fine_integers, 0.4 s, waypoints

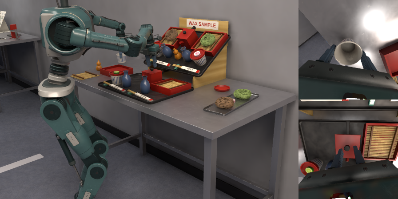R 465 149 129, 13 16 -98, 76 -65 -1, 32. L 303 725 70, 0 0 -100, -17 -99 0, 75. Base. Camera 272 -1805 606, 8 94 -33, 99 -10 -3
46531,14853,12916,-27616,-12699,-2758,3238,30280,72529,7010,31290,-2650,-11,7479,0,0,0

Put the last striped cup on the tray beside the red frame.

48695,7381,14261,-30276,-6507,-2107,3238,31256,63850,10641,31298,-2637,-3,6693,-1,2,4
